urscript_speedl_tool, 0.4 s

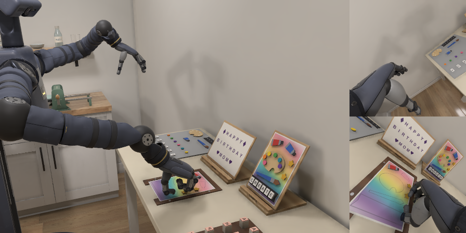R -2 490 823, 0 100 1, 96 0 27, 13, tips 17 27 107, 17 67 108, 7 43 70, -10 40 60, -22 40 55. L -209 214 1455, 0 100 0, -95 0 -30, 96, tips 15 12 123, 21 -106 124, 4 -106 125, -13 -107 122, -28 -104 102. Camera 495, -1 29 96, 100 4 0

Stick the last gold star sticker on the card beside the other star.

speedl(in_tool([0.000, 0.001, 0.006, 0.00, 0.00, 0.00]), a=5) # right
rq_move(219) # right
set_thumb([0.000, 0.000, 0.000]) # right
set_index([0.000, 0.000, 0.000]) # right
set_middle([0.000, 0.001, 0.005]) # right
set_ring([0.000, -0.001, 0.002]) # right
set_little([0.003, -0.004, 0.006]) # right
speedl(in_tool([0.000, 0.000, 0.000, 0.00, 0.00, 0.00]), a=5) # left
rq_move(0) # left
set_thumb([0.000, 0.000, 0.000]) # left
set_index([0.000, 0.000, 0.000]) # left
set_middle([0.000, 0.000, 0.000]) # left
set_ring([0.000, 0.000, 0.000]) # left
set_little([0.000, 0.000, 0.000]) # left
